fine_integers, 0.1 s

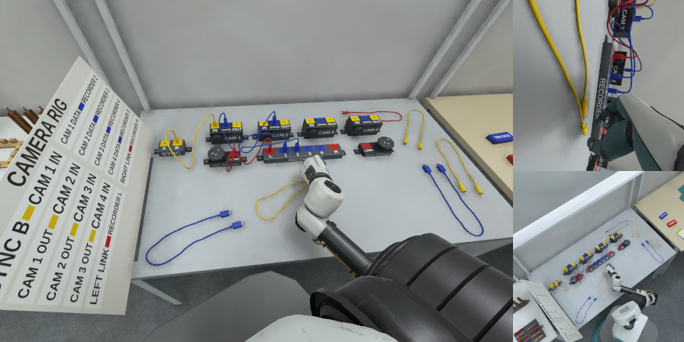R 367 -454 813, 11 -79 -60, 99 14 0, 12, tips 15 27 125, 16 66 125, 6 43 75, -10 40 67, -21 39 60. Base. Head -29 50. Camera 86 -41 1403, 52 -31 -80, -48 -88 3
36750,-45436,81287,15260,17669,-7603,1231,1515,2747,12463,1552,6621,12546,575,4336,7454,-999,4030,6651,-2142,3894,5957,0,0,0,-4993,8669

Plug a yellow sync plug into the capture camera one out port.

36764,-45426,79720,15167,17507,-7725,1260,1525,2735,12463,1532,6645,12571,562,4325,7452,-984,4052,6625,-2117,3887,5998,6,-7,1,-4995,8668
